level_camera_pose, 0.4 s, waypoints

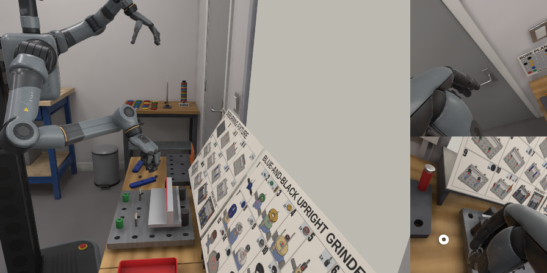R -191 484 1018, 0 100 -1, 88 -1 -48, 5, tips 17 36 123, 24 58 125, 6 57 125, -14 42 56. L -281 28 1434, 0 100 0, -91 0 -42, 96, tips 17 13 122, 29 -106 123, 6 -107 125, -18 -107 121. Base. Camera 1412, 1 32 95, 100 -4 0
R452621505500600499588499452005t500500500i500500500m500500500r500500500 L430507608500600500409500458096t500500500i500500500m500500500r500500500 B500500500

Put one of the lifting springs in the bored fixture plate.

R452617469500600498579499439000t501510497i500495498m500495498r500500501
